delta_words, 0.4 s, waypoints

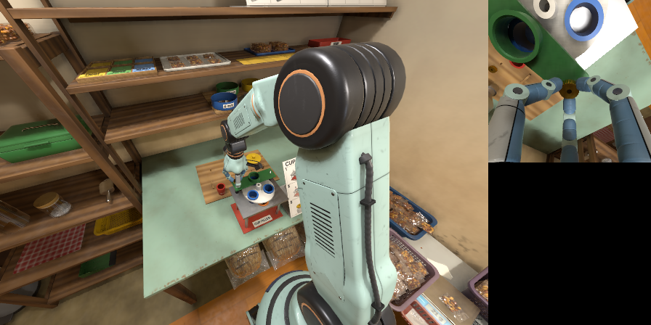R -34 533 441, -2 100 1, -75 -1 -66, 20, tips 0 -19 146, 16 8 146, -15 8 146. Base. Head -24 44. Camera 1576, 0 70 72, 100 0 0

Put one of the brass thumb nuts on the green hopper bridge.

R down 4 close 15t500509496i488493494m511494494 E501500
